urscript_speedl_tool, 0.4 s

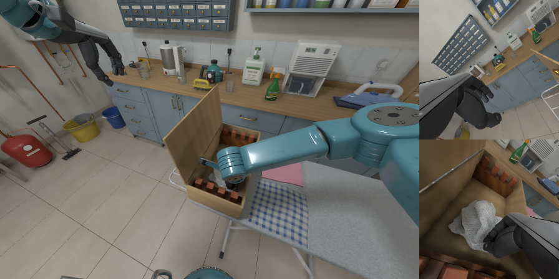R 73 486 265, -18 97 -15, 62 23 75, 0, tips 12 45 122, 17 57 126, 4 50 123. L -256 130 389, 3 98 20, -9 20 -98, 36, tips 15 -21 124, 21 -72 126, 4 -72 125. Base. Head 6 43. Camera 1396, 0 68 73, 100 0 0

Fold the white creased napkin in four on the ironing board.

speedl(in_tool([0.018, 0.024, -0.058, -0.10, 0.04, -0.01]), a=5) # right
rq_move(255) # right
set_thumb([0.000, 0.000, 0.000]) # right
set_index([0.000, 0.000, 0.000]) # right
set_middle([0.000, 0.000, 0.000]) # right
speedl(in_tool([0.000, 0.000, 0.000, 0.00, 0.00, 0.00]), a=5) # left
rq_move(159) # left
set_thumb([0.000, 0.000, 0.000]) # left
set_index([0.000, 0.000, 0.000]) # left
set_middle([0.000, 0.000, 0.000]) # left
set_base([0.000, 0.000, 0.000])
set_head([0.00, 0.00])
